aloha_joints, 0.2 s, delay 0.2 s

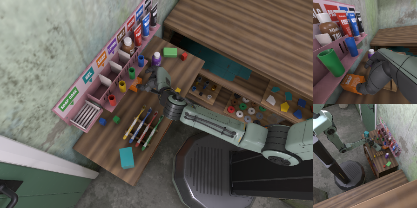R joints 18 -2 86 -51 -52 128, 549 -284 830, 67 -23 -70, -33 -94 0, 40, tips 20 15 149, 20 97 150, 7 53 90, -14 49 79. Torso joints 745. Camera 504 155 1654, -3 -37 -93, -99 -11 7
[0.313, -0.031, 1.494, -0.882, -0.913, 2.232, 0.35, 0.020, 0.015, 0.149, 0.020, 0.097, 0.150, 0.007, 0.053, 0.090, -0.014, 0.049, 0.079, 0.745]

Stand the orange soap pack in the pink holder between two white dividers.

[0.294, 0.012, 1.421, -0.901, -0.902, 2.260, 0.35, 0.020, 0.015, 0.149, 0.020, 0.097, 0.150, 0.008, 0.052, 0.089, -0.014, 0.049, 0.079, 0.745]
